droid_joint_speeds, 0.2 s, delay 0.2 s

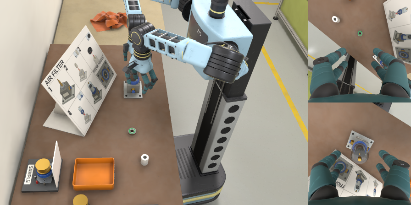R joints 92 41 -92 126 -89 89 160, 353 -95 166, 0 0 -100, -25 97 0, 86, tips 19 -51 131, 19 52 131, -19 51 131, -19 -52 131. L joints 143 42 -127 119 -55 76 5, 388 153 277, 0 0 -100, 57 -82 0, 60, tips 19 38 131, 19 -38 131, -19 -38 131, -19 38 131. Torso joints 748. Base. Camera 629 1024 1109, -23 -66 -72, -96 25 8

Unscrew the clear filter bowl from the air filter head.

[-0.12, -0.01, -0.10, -0.02, -0.17, -0.09, 0.01, 0.35, 0.000, 0.012, 0.000, 0.000, -0.003, 0.000, 0.000, -0.014, 0.000, 0.000, 0.003, 0.000, 0.00, 0.00, 0.00, 0.00, 0.00, 0.00, 0.00, 0.46, 0.000, 0.000, 0.000, 0.000, 0.000, 0.000, 0.000, 0.000, 0.000, 0.000, 0.000, 0.000, 0.000, 0.000, 0.000, 0.00]
